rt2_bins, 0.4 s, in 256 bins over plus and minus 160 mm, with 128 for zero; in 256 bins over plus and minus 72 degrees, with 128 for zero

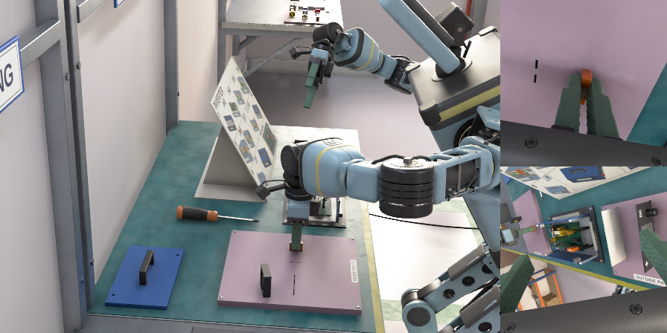R 461 -304 178, 24 72 -65, 0 -67 -74, 110. L 474 274 21, 1 0 -100, 0 -100 0, 8. Base. Camera 482 1750 877, 6 -91 -41, -100 -8 3

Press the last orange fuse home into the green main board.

0 128 128 128 128 128 128 0 128 128 139 128 128 128 255 128 128 128
